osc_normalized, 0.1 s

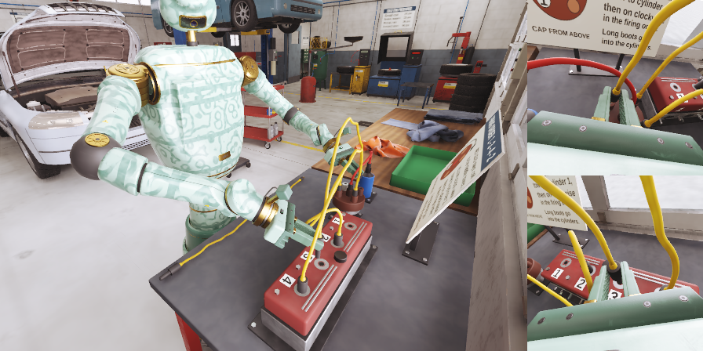R 632 -169 189, 76 44 -49, 51 -86 2, 20. L 578 237 180, 86 -22 -45, -24 -97 1, 15. Base. Camera 819 -580 588, -57 68 -46, 78 63 -2

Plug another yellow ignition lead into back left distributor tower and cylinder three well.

[0.018, 0.014, -0.015, 0.000, 0.000, 0.000, 1.00, 0.026, -0.006, -0.028, 0.000, 0.000, 0.000, 1.00, 0.000, 0.000, 0.000]
